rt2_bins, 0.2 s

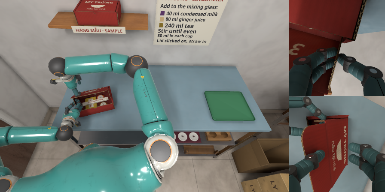R 530 57 229, 35 1 -94, 94 2 35, 41, tips 0 -30 145, 12 28 147, -12 29 146. L 529 112 107, 95 -12 -30, 5 98 -22, 0, tips 0 8 145, 12 -7 146, -12 -9 148. Base. Camera -47 -132 833, 57 -19 -80, -29 -96 2

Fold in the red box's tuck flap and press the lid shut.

0 128 128 128 128 128 128 172 128 128 128 128 128 128 128 128 128 127 128 128 128 128 128 255 128 133 130 128 126 129 128 118 132 128 128 128
